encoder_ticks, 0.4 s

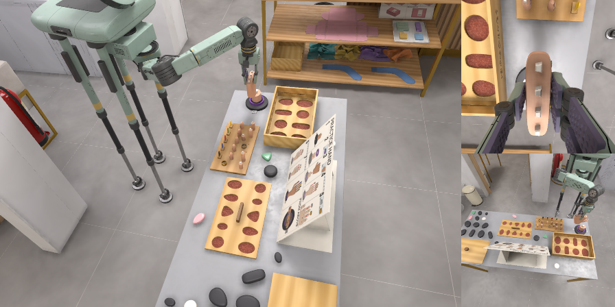R joints 41 115 -79 90 -65 100 130, 728 77 207, 0 0 -100, -97 -23 0, 28. Torso joints 615. Base. Camera 1274 -1027 1125, -36 55 -75, 89 44 -10
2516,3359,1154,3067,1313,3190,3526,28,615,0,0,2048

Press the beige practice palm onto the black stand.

2429,3348,1140,3071,1303,3176,3612,15,615,0,0,2048
